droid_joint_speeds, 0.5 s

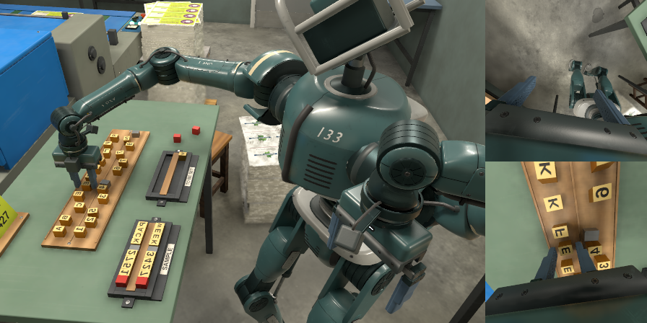R joints 86 58 -102 70 -87 75 -46, 517 -440 918, 0 0 -100, -85 52 0, 36. L joints 17 119 22 138 -42 92 -129, 223 273 1192, 0 0 -100, 0 -100 0, 110. Torso joints 444. Base. Camera 548 459 1639, -41 -67 -62, -87 50 4

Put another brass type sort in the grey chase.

[0.00, -0.01, 0.00, -0.01, 0.00, 0.00, 0.00, 0.67, 0.00, 0.00, 0.00, 0.00, 0.00, 0.00, 0.00, 0.00, 0.000, 0.000, 0.000, 0.000]
